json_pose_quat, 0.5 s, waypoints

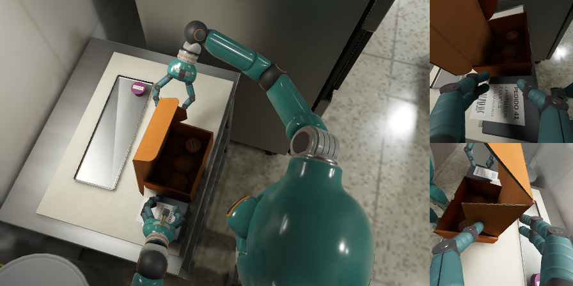R 474 -281 200, 11 78 -62, 95 10 31, 61, tips 0 -40 146, 12 38 147, -12 38 147. L 384 14 138, 24 -72 -65, -96 -8 -28, 46, tips 0 36 145, 12 -27 146, -12 -29 146. Base. Camera 173 194 1186, 12 -37 -92, -95 -32 1
{"right": {"position": [0.474, -0.281, 0.200], "rotation": [0.214, -0.549, -0.712, -0.382], "gripper": 0.061, "thumb": [0.000, -0.040, 0.146], "index": [0.012, 0.038, 0.147], "middle": [-0.012, 0.038, 0.147]}, "left": {"position": [0.384, 0.014, 0.138], "rotation": [0.178, 0.628, -0.656, 0.380], "gripper": 0.046, "thumb": [0.000, 0.036, 0.145], "index": [0.012, -0.027, 0.146], "middle": [-0.012, -0.029, 0.146]}, "base": [0.000, 0.000, 0.000]}

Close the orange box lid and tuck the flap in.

{"right": {"rotation": [0.217, -0.544, -0.716, -0.381], "thumb": [0.000, -0.039, 0.145]}, "left": {"position": [0.446, 0.061, 0.155], "rotation": [0.181, 0.741, -0.524, 0.379], "gripper": 0.039, "thumb": [0.000, 0.030, 0.145], "index": [0.012, -0.026, 0.146], "middle": [-0.012, -0.027, 0.146]}}
